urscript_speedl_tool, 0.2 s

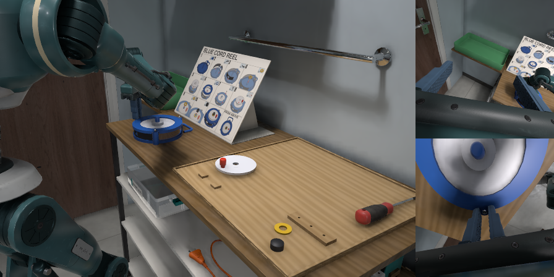R -257 399 1213, 1 100 2, -33 2 -94, 14. L -593 41 1247, 58 38 72, 78 1 -63, 110. Base. Camera 459, 0 38 93, 100 0 0

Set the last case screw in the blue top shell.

speedl(in_tool([0.000, 0.000, 0.000, 0.00, 0.00, 0.00]), a=5) # right
rq_move(202) # right
speedl(in_tool([0.000, 0.000, 0.000, 0.00, 0.00, 0.00]), a=5) # left
rq_move(0) # left
set_base([0.000, 0.000, 0.00])
